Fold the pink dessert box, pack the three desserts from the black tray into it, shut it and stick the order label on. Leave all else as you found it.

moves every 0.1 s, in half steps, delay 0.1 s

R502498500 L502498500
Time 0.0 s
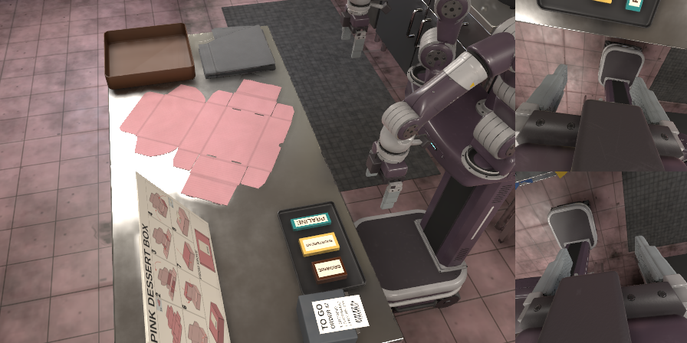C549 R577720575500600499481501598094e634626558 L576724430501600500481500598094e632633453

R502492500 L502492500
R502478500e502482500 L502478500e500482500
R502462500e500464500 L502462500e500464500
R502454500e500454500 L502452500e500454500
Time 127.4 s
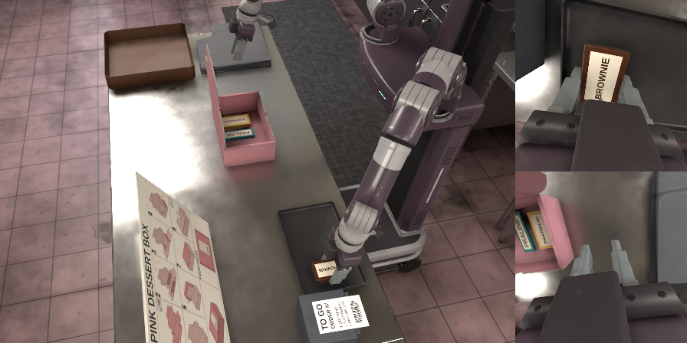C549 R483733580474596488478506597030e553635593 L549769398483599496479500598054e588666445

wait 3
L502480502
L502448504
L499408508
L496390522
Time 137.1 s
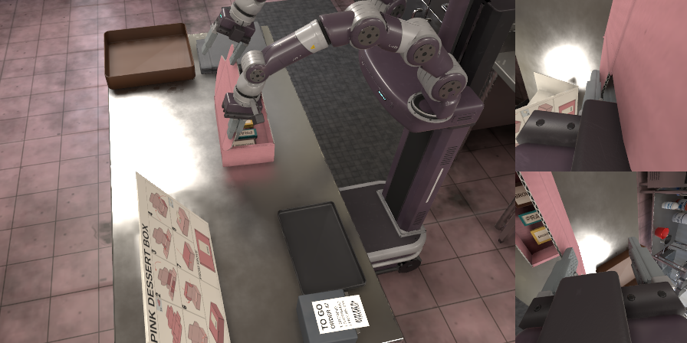C549 R474695525453588493413452487076e559636567 L483730482473596494594527520006e564648495

R532522505501500492500
R532530505501500490500
R528540505501500488500
R522550504501500486500
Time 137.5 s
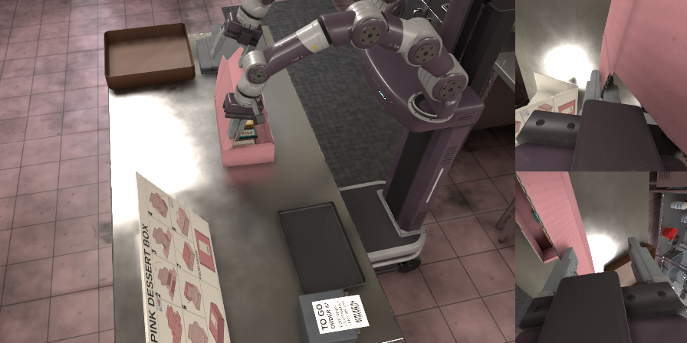C549 R481700526458591493410458486076e561634568 L484730482473596495594528520006e564648495

R516558504503500486500
R506560503503500490500
R498556502501500492500
R492550499501500492500
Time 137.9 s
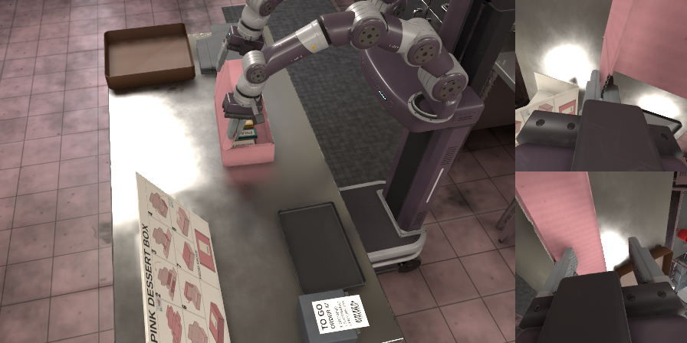C549 R483710526466594495407466485076e559636566 L483730482473596494594528520006e563648495

R488540499
R486532499500500500494
R484528498
R482524500500500502480
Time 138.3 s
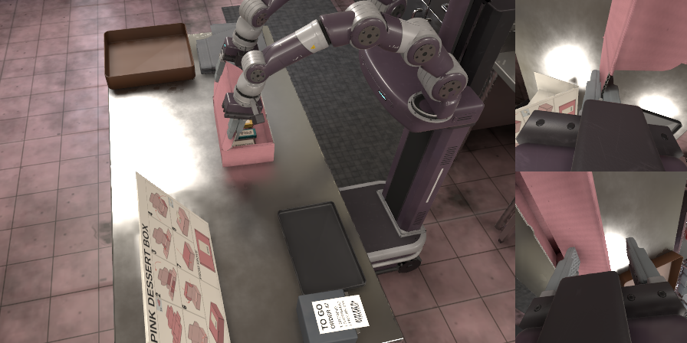C549 R480718526469595495406469485070e554642564 L483730482473596494594528520006e563648495

R483520504
R487512511500500502476
R492508517
R498506524500502502490
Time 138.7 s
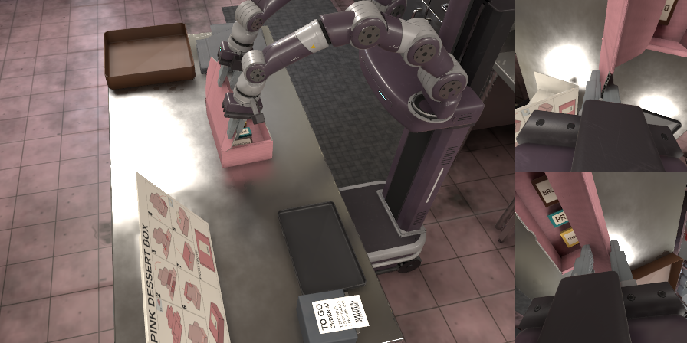C549 R478721526469595495406469485027e552644564 L483730482473596494594528520006e564648495

R501504526500502500490
R505504527502502496491
R502502520
R499504512500502498494
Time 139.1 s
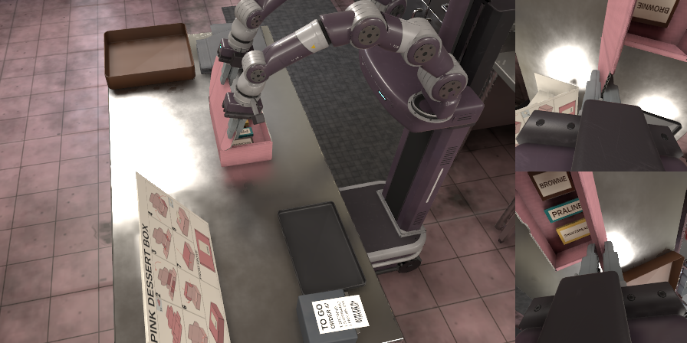C549 R478721530470595495406469485011e552643566 L483730482472596495594528520007e564648495

R499504508500502500494
R499506508500502500500
hold
hold
R499506508500504500490
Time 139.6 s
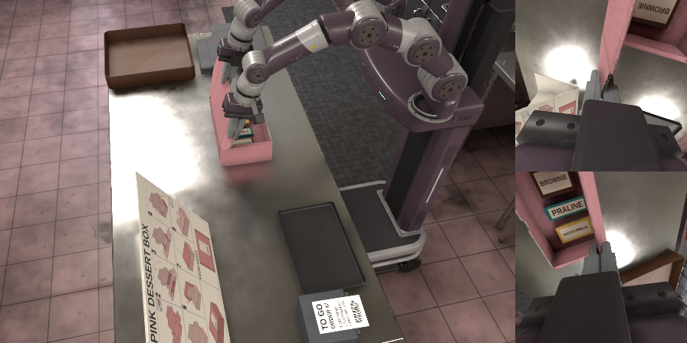C549 R478721530470595495406470484006e552643566 L483730482472596495594528520006e564648495

hold
hold
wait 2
L514502499506476499500
L524504502514450499500
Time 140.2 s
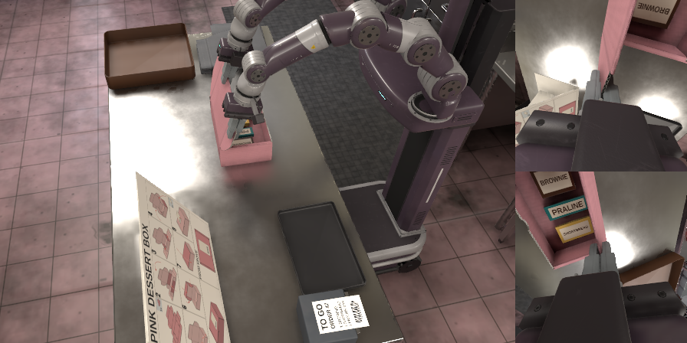C549 R478721530471595495406470483005e552643566 L483730482472596495593528522006e564648495

L529506509520430500500
L533506515524416500500
L532506523526404501500
L529506529528400501500
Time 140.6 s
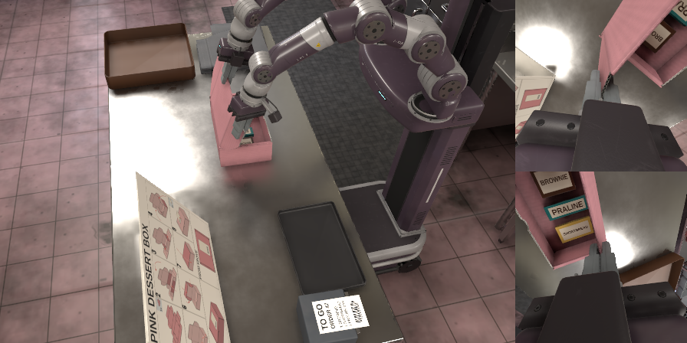C549 R478720530471595494406470483005e552643566 L488732485472596495567524570007e568644497

L523506534530398501500
L516504536530398501500
L508500537530398501500
L502498538530398501500
